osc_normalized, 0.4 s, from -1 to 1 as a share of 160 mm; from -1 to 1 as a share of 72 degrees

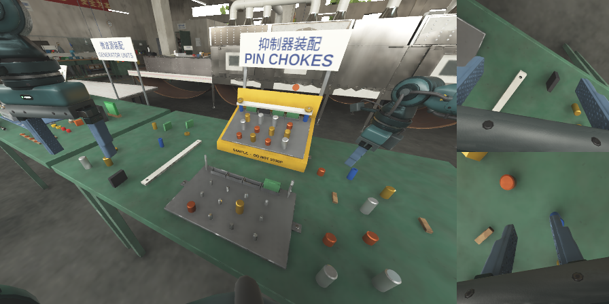R 530 -339 942, 13 12 -98, 68 -73 0, 40. L 340 327 1060, 0 0 -100, 0 100 0, 110. Base. Head 6 34. Camera 117 9 1226, 82 8 -57, 10 -99 0

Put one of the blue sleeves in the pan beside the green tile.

[0.052, -0.176, -0.117, -0.002, 0.003, -0.023, 0.27, 0.000, 0.000, 0.000, 0.000, 0.000, 0.000, -1.00, 0.000, 0.000, 0.000, 0.000, 0.000]
